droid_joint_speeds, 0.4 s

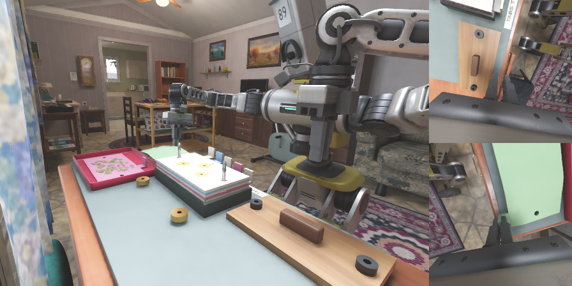R joints 97 94 -87 122 98 -88 -61, 341 -375 39, 15 13 -98, 99 -2 15, 4. L joints 123 55 -98 116 116 -99 -27, 355 212 144, 0 0 -100, -100 -1 0, 12. Torso joints 237. Base. Camera 745 400 255, -59 -77 -24, -79 61 2

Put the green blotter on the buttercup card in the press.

[0.38, 0.09, 0.14, -0.05, 0.32, -0.16, -0.03, 1.00, 0.00, 0.00, 0.00, 0.00, 0.00, 0.00, 0.00, 0.89, -0.002, 0.000, 0.000, 0.000]
